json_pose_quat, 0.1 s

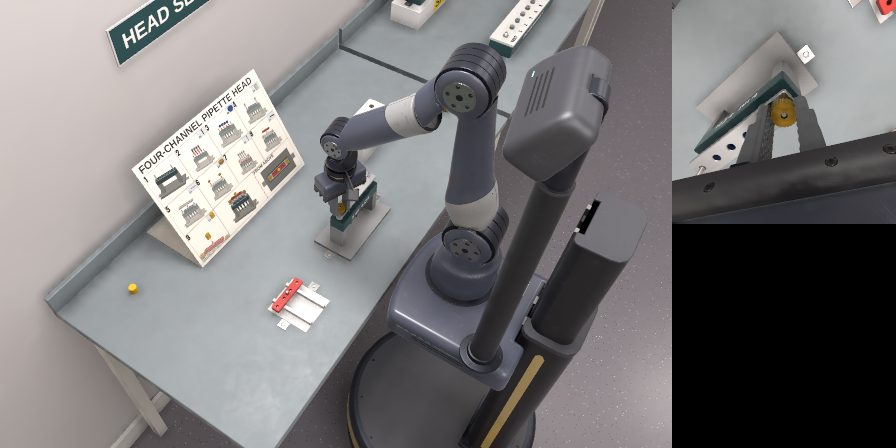R 373 29 145, 0 0 -100, 39 92 0, 23. Base. Camera -111 793 1262, 33 -51 -79, -84 -55 1
{"arm": {"position": [0.373, 0.029, 0.145], "rotation": [0.001, 0.197, 0.980, 0.001], "gripper": 0.023}, "base": [0.000, 0.000, 0.000]}

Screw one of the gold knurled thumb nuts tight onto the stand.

{"arm": {"position": [0.374, 0.029, 0.145], "rotation": [0.001, 0.253, 0.968, 0.000], "gripper": 0.000}}
